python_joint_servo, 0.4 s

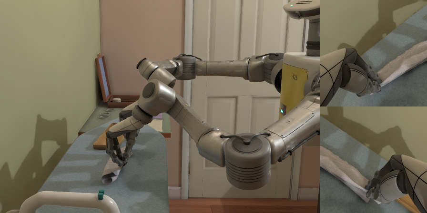R joints 78 43 -64 96 -128 84 -106, 669 -66 951, 1 2 -100, 99 -12 1, 0, tips 17 43 135, 27 53 135, 6 54 136, -11 51 131. L joints 57 46 -50 111 43 -84 60, 693 146 950, 0 -2 -100, -99 12 0, 0, tips 17 -43 136, 26 -55 136, 6 -54 135, -11 -51 132. Torso joints 675. Base. Camera 641 1278 1367, -5 -97 -22, -100 5 1
right.servo_j([1.364, 0.755, -1.119, 1.668, -2.233, 1.461, -1.843])
right.gripper.move(0.000)
right.move_thumb(0.017, 0.043, 0.135)
right.move_index(0.027, 0.053, 0.135)
right.move_middle(0.006, 0.054, 0.136)
right.move_ring(-0.011, 0.051, 0.131)
left.servo_j([0.990, 0.801, -0.871, 1.943, 0.748, -1.460, 1.051])
left.gripper.move(0.000)
left.move_thumb(0.017, -0.043, 0.136)
left.move_index(0.026, -0.055, 0.136)
left.move_middle(0.006, -0.054, 0.135)
left.move_ring(-0.011, -0.051, 0.132)
torso.move(0.675)
base.move(0.000, 0.000, 0.000)

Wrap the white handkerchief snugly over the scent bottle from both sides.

right.servo_j([1.362, 0.754, -1.120, 1.669, -2.231, 1.462, -1.845])
right.move_thumb(0.018, 0.051, 0.131)
right.move_index(0.025, 0.053, 0.134)
right.move_middle(0.007, 0.057, 0.135)
right.move_ring(-0.012, 0.061, 0.133)
left.servo_j([0.987, 0.804, -0.871, 1.944, 0.751, -1.462, 1.049])
left.move_thumb(0.018, -0.052, 0.131)
left.move_index(0.024, -0.053, 0.135)
left.move_middle(0.006, -0.059, 0.135)
left.move_ring(-0.011, -0.058, 0.132)
